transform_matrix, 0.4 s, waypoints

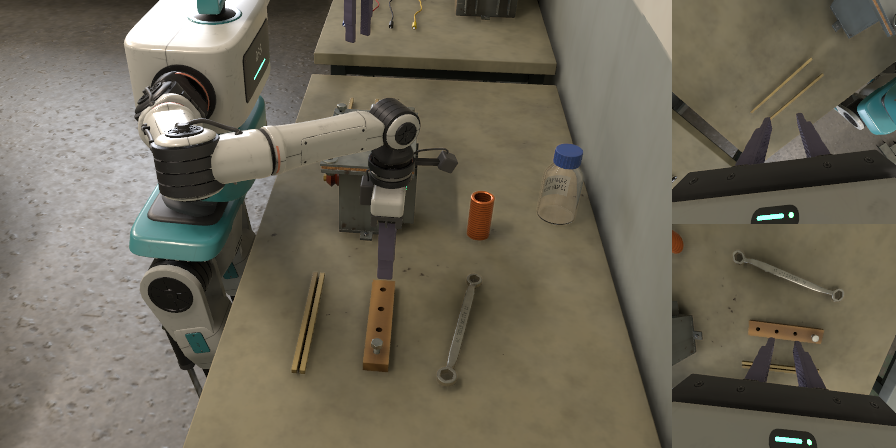R 430 -351 1027, 0 0 -100, 0 -100 0, 35. L 300 375 1134, 0 -1 -100, -52 -85 1, 47. Base. Camera 476 -1282 1784, -11 80 -59, 99 14 0
right matrix: 1.000 -0.001 -0.003 0.430 -0.001 -1.000 -0.001 -0.351 -0.003 0.001 -1.000 1.027; gripper: 0.035
left matrix: 0.851 -0.524 -0.003 0.300 -0.524 -0.851 -0.007 0.375 0.001 0.007 -1.000 1.134; gripper: 0.047
base: 0.000 0.000 0.000

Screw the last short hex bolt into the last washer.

right matrix: 0.796 0.605 -0.003 0.426 0.605 -0.796 -0.004 -0.420 -0.005 0.001 -1.000 0.983
left matrix: 0.851 -0.524 -0.003 0.300 -0.524 -0.851 -0.006 0.375 0.000 0.006 -1.000 1.133
